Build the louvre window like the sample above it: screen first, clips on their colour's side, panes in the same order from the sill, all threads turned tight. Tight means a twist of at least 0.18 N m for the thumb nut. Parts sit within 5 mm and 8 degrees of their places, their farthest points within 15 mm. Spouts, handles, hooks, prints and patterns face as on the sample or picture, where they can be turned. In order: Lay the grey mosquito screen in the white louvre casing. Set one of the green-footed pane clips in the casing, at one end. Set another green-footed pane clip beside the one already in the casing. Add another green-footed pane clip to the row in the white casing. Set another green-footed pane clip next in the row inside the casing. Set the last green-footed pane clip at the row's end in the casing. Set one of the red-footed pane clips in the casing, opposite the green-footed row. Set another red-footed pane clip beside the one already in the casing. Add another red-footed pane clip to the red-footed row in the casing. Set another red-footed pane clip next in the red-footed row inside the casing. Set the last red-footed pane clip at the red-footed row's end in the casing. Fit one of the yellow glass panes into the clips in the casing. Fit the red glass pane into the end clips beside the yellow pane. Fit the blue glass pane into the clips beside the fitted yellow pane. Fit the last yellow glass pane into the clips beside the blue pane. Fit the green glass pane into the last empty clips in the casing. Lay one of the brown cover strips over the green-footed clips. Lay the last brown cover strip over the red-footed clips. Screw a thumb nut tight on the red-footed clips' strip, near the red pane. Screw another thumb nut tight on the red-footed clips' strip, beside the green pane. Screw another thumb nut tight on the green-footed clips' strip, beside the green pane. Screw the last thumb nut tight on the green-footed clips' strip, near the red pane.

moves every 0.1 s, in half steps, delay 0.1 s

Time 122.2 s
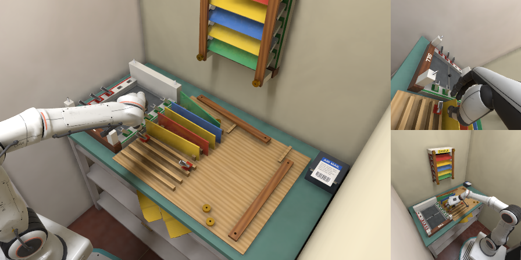C546 R447724476522594527454486588027t521543676i533590678m509591677r486557594l470556584e381634366

R502520494
hold
R500502500
hold
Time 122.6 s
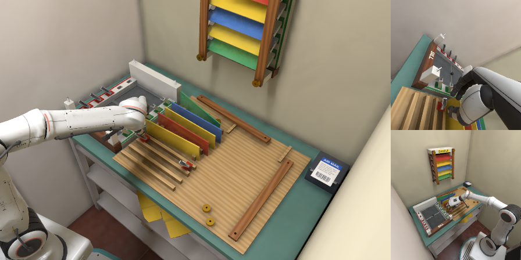C546 R447727476522594526455487588027t521543676i533590678m509591677r486557594l470556584e381635366

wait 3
R500500500
hold
hold
R498498499
hold
hold
R498514499500504500500
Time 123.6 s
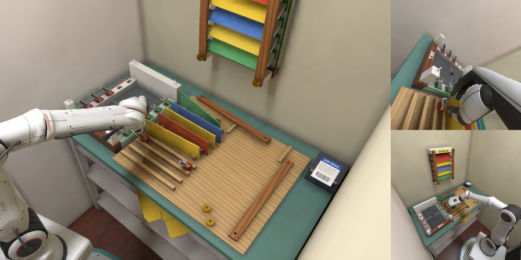C546 R447727476523594526455487588027t521543676i533590678m509591677r486557594l470556584e381635367

R497528500500506500500
R497534500
R498532499
R500524500
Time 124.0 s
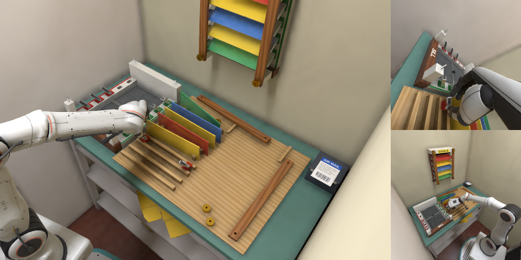C546 R447734476523594525457487589027t521543676i533590678m509591677r486557594l470556584e383635368

R500518500
R498508499
hold
hold
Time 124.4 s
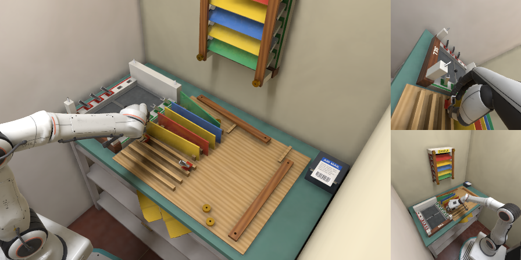C546 R447736476523594525457487589027t521543676i533590678m509591677r486557594l470556584e383635369

Rt500502500i500499500m500498500
Rt500507500i500493500m500493500
Rt500510500i500490500m500489500
Rt500502500i501500500m499500500
Rt501505498i500499499m499500499r500501497l500500498
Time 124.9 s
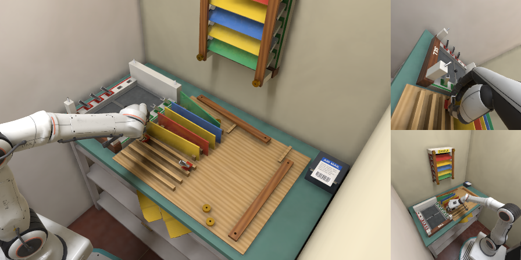C546 R447736476523594525457487589015t521548677i534585678m509582678r486557594l470556584e383635368

Rt502511496i499496498m500499498r500500496l500500496
Rt501512496i498494498m500495498r500500496l501501496
Ri498492498r500500496l501501496
Rt501508498m500498499r500500496l501501497
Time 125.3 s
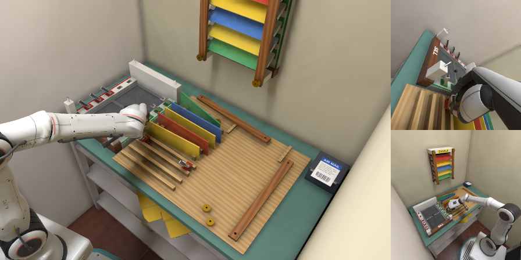C546 R447736476523594525457487589012t521552675i534587678m509582676r486557590l470556581e383635369

Rt502508498r499500496l500501497
Ri499491497m500499500r499501496l500501497
R501496498t503509498m500499500r500501496l500501497
R501480498i499491497r500501496l500501497
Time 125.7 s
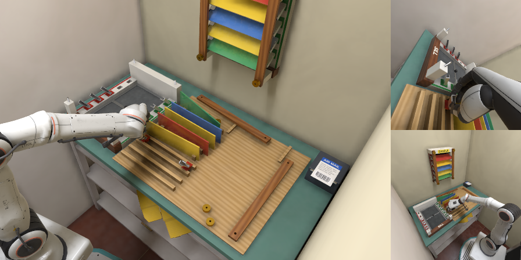C546 R447736476523594525457487589011t520552675i534587678m509580675r486557585l470558577e383635368

R498458499
R497440500t503510497i498490497m500499500r499502498l500501498
R497430503
R494426513502498501500
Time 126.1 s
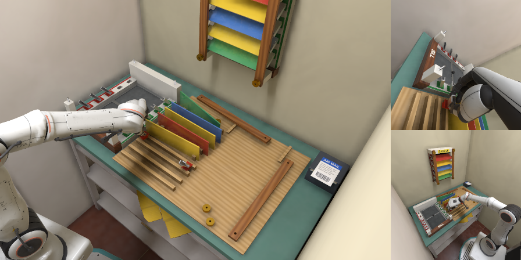C546 R447728476523594525457487589010t521552675i534586678m509579675r486558581l469559574e381634366

R487430528m500499500r500502498l500500499
R477446551502498501500
R466466570503498500500
R459492583503496500500
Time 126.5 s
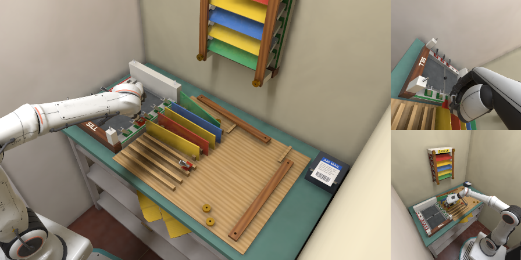C546 R444714483522594526456486589009t521552675i534587678m509578675r486561579l468560572e380634366

R455506590
R457516591504498501500
R457518591506496499500
R457520591506496499500
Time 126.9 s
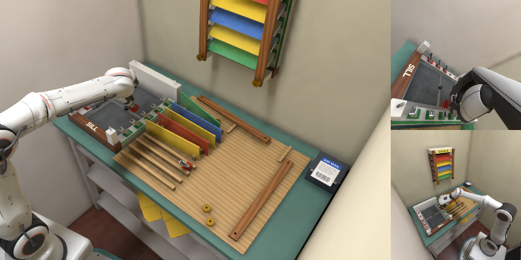C546 R433715505521594527454485587009t521552675i534587678m509578675r486561579l468560572e385636377

R457518591507496501500
R455518590507496501500
R455516590506496499500
R456514593506496499500
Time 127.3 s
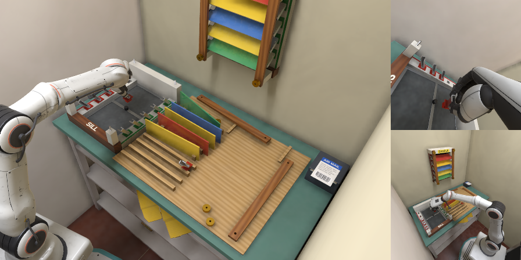C546 R425718522520593529452484586009t521552675i534587678m509578675r486561579l468560572e388639387

R456512593507496501500
R457512591
R455510590506498499500
R463508578506498499500
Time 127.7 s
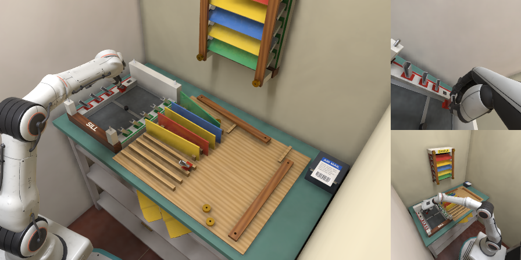C546 R413722546520593531450482584009t521552675i534587678m509578675r486561579l468560572e390648406

R470510563506498499500
R482516542506498499500
R486524527t504509498i498489497
R496524512
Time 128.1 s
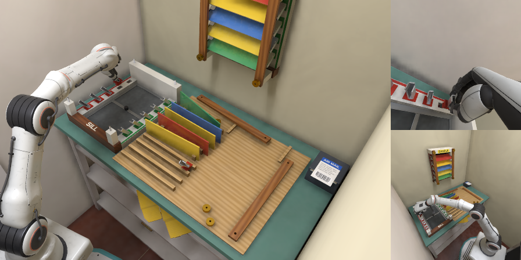C546 R407725558520592533448481584009t521552675i534587678m509578675r486561579l468560572e389653414

R502518501
R503508497t503511497i498488497m500499500
hold
hold
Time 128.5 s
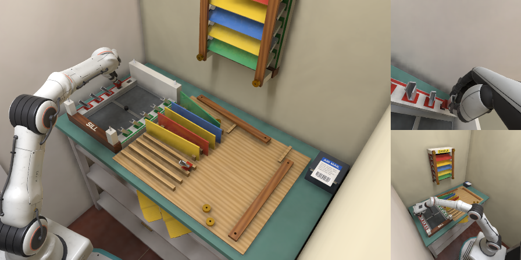C546 R407729559520592534448480583010t522551676i534586678m509578675r486561579l468560572e390654415

R501496498502500501500
hold
hold
hold
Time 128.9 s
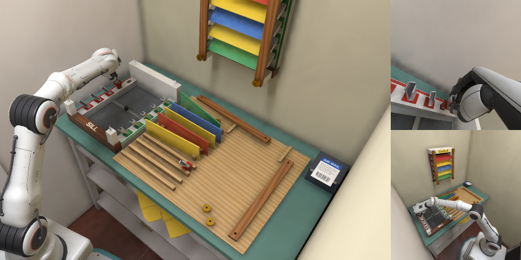C546 R407729560519592534448480583009t522551676i534586679m509577675r486561579l468560572e390654414

hold
hold
R501496496
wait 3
R502504501496498499500
R502510504493498499500
